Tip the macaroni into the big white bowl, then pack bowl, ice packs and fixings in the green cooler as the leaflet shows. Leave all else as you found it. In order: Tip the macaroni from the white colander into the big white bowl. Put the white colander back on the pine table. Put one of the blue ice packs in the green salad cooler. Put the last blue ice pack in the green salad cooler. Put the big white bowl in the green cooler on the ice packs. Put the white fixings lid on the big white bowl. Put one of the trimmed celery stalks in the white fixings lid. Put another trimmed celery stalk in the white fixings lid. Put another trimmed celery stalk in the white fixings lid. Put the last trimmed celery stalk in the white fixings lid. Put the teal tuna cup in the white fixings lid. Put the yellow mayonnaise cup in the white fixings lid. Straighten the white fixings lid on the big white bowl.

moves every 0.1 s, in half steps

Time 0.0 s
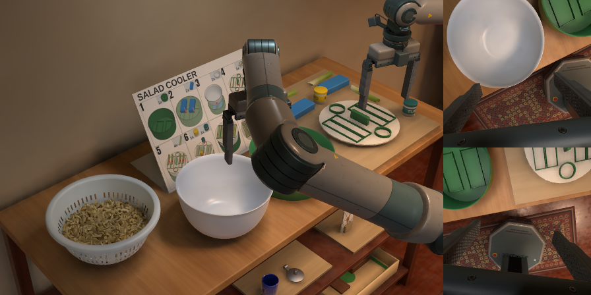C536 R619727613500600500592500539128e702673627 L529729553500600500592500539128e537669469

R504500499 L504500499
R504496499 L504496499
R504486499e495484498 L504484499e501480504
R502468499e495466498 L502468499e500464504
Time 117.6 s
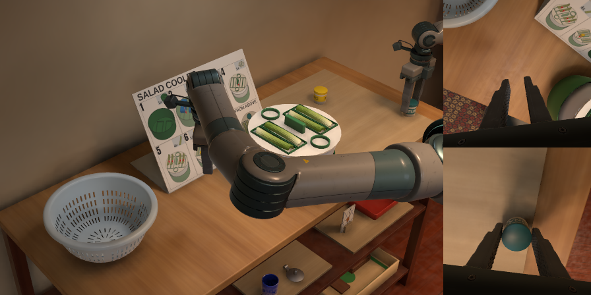C536 R668785697500600499574500567051e755703691 L501743559503598520512480597025e530678461

hold
R500500496500500500497
hold
R501500497500500500497
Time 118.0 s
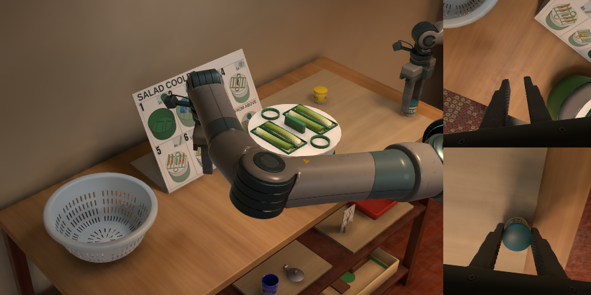C536 R668785697500600500574500567046e755703691 L501743559503598520512480597025e530678461

hold
R501496497
R501480497
R499456496
R491428493
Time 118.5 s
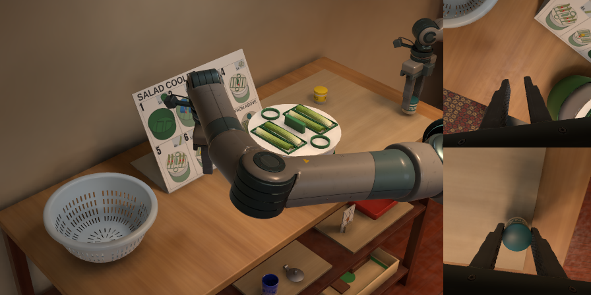C536 R668781697500600500574500567046e755703691 L501743559503598520512480597025e530678461

R478408487
R445412467e417472546 Le487496533
R411428450
R384442437
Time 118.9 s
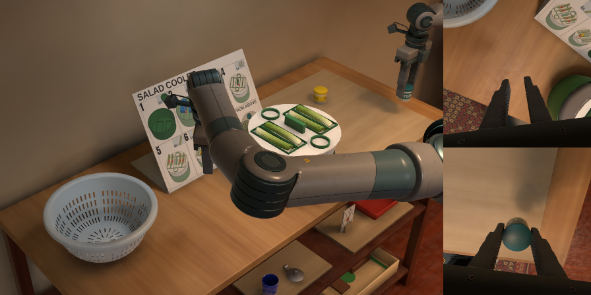C536 R657767692500600500574500567046e748699695 L501742559503598520512480597025e530678461

R374452432
R373454428
R371454429e317456543
R373454428e319454530
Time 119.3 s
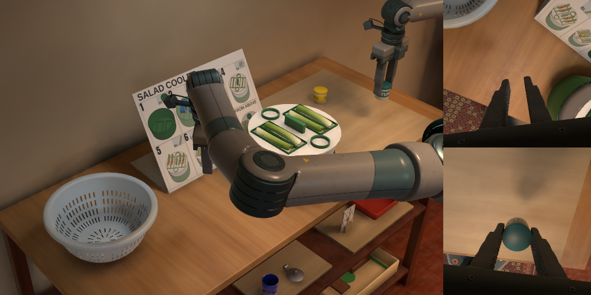C536 R635759681501600500574499567046e722692704 L501743559503598520512480597025e530678461

R373452428e320454516
R373454428e322462505
R371454429e324466494
R371454429e331464483
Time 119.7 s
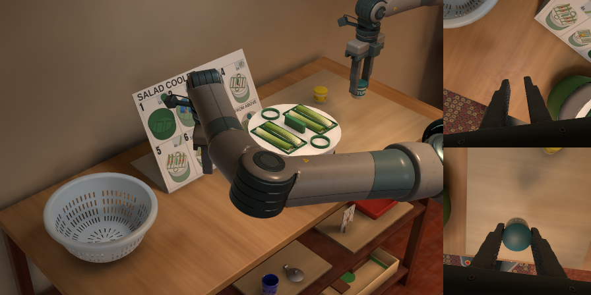C536 R613750669501600500574499567046e694684706 L501743559503598520512480597025e530678461

R371454429
R373454428
R373456428
R373460428
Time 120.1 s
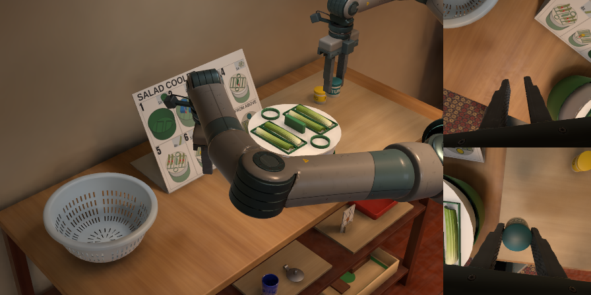C536 R590743657501600500574499567046e668677700 L501743559503598520512480597025e530678461

R370466427e352484436
R367478426e355492428
R367486426e359498421
R373494430
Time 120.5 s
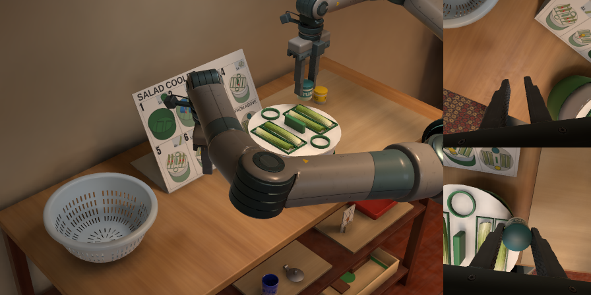C536 R567739645502600500574499567046e645672688 L501743559503598520512480597025e530678461

R381498434
R395500443
R411500452
R433500463
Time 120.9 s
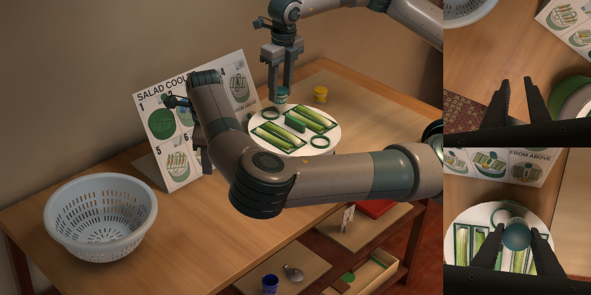C536 R549738635502600500574499567046e627672675 L501743559503598520512480597025e530678461

R451500473
R473500485
R488500492
hold
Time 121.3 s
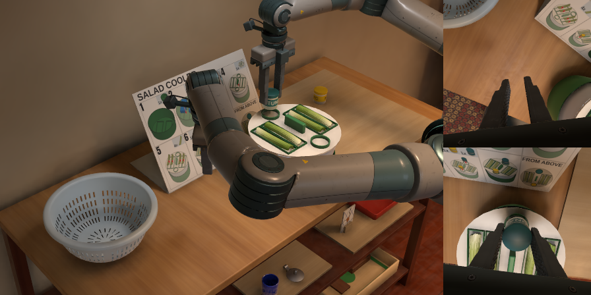C536 R544738633501600500574499567046e622673670 L501743559503598520512479597025e530678461

hold
hold
hold
R503516497501498502500
R503530497
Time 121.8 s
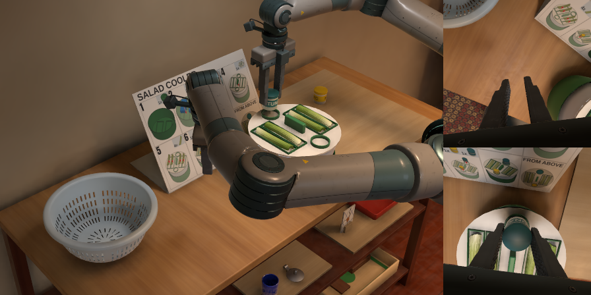C536 R544739632500600500574500568046e622673670 L501743559503598520512479597025e530678461

R503540497
R504536499
R504524499
R504514499
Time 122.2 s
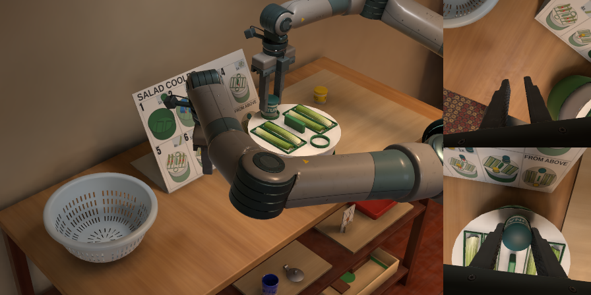C536 R544744632499600500573500568046e622676671 L501742558503598520512479597025e530678461

R502512499499500498500
hold
hold
hold
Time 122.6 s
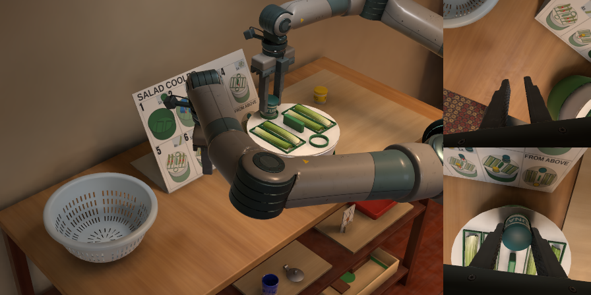C536 R544744632500600500573500568046e621677671 L501743559503598520512479597025e530678461

hold
R502494499
R502482499
R502472499
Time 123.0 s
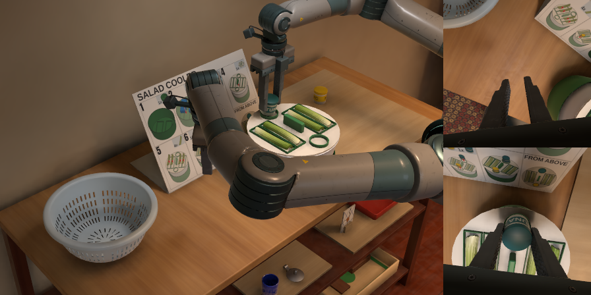C536 R543743632501600500573500568046e621676671 L500743559503598520512479597025e530678461

R504470499
R503480497
R503490497
hold
